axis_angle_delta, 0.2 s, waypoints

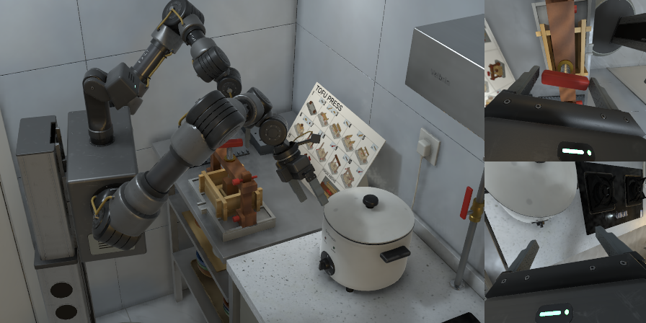R 566 -241 293, 42 -41 -81, 18 -84 51, 110. L 421 127 247, 0 0 -100, -100 10 0, 94. Base. Camera 112 -1501 1316, 17 81 -56, 98 -21 0

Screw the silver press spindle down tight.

right position: 0.0 0.0 0.0
left position: 0.0 0.0 0.0; rotation: 0.02 0.12 0.99 2.3
base: 0.0 0.0 0.0
